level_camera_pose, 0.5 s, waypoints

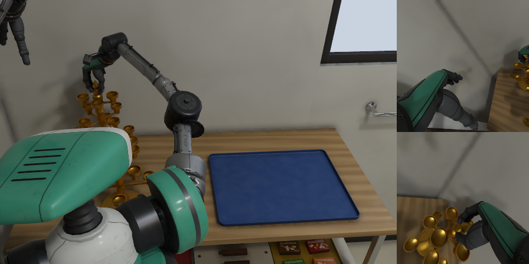R -351 664 1180, 0 100 1, -83 -1 56, 19, tips 16 29 124, 25 62 125, 7 64 125, -10 43 56, -22 42 51. L -441 380 861, -9 99 8, 75 12 -65, 96, tips 15 12 123, 21 -106 124, 4 -106 125, -13 -107 122, -28 -104 102. Base. Camera 967, 1 58 81, 100 -1 0
R412666545500600501417499556019t500500500i500500500m500500500r500500500l500500500 L390595465491599508575512435096t500500500i500500500m500500500r500500500l500500500 B500500500

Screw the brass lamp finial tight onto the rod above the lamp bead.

R412666545500600500480500598004t500516496i498493498m499490496
